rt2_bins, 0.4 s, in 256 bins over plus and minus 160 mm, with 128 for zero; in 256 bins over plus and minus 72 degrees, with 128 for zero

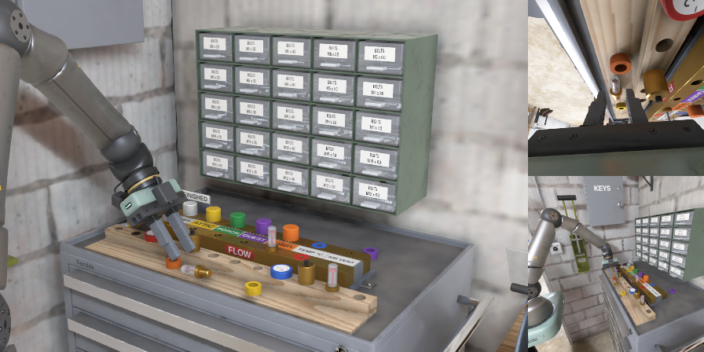R 498 55 43, -1 -62 -78, 100 -2 0, 29. Camera -329 -656 493, 81 52 -28, 54 -84 0

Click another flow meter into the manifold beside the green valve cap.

0 128 130 125 122 129 128 188
